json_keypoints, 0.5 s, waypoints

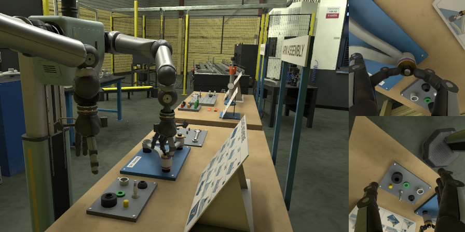R 374 -371 149, -1 0 -100, -71 71 1, 126, tips 0 -75 145, 23 74 147, 0 74 147, -23 74 147. L 530 -81 77, 0 -1 -100, 67 -74 1, 25, tips 0 22 129, 23 -95 136, 0 -20 131, -23 -93 136. Base. Camera 857 -1073 499, -28 93 -24, 96 29 3
{"right": {"points": [375.0, -371.5, 268.6, 425.8, -422.8, 148.0, 322.5, -319.4, 149.1], "thumb": [0.0, -75.3, 145.1], "index": [23.0, 73.7, 146.7], "middle": [0.0, 73.7, 146.7], "ring": [-23.0, 73.7, 146.7]}, "left": {"points": [529.8, -79.8, 197.4, 545.0, -97.3, 77.6, 515.2, -64.1, 77.3], "thumb": [0.0, 22.2, 128.6], "index": [23.0, -95.0, 135.7], "middle": [0.0, -20.2, 130.5], "ring": [-23.0, -92.6, 136.5]}, "base": [0.0, 0.0, 0.000]}

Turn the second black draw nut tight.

{"right": {"points": [375.0, -371.5, 268.5, 425.8, -422.9, 148.0, 322.6, -319.5, 149.0], "index": [23.0, 73.6, 146.8], "middle": [0.0, 73.6, 146.8], "ring": [-23.0, 73.6, 146.8]}, "left": {"points": [530.3, -81.0, 197.1, 551.4, -75.2, 77.0, 508.7, -87.0, 77.1], "thumb": [0.0, 21.7, 128.4], "index": [23.0, -103.2, 128.5], "middle": [0.0, -20.6, 130.4], "ring": [-23.0, -102.8, 129.4]}, "base": [-0.1, 0.1, 0.000]}
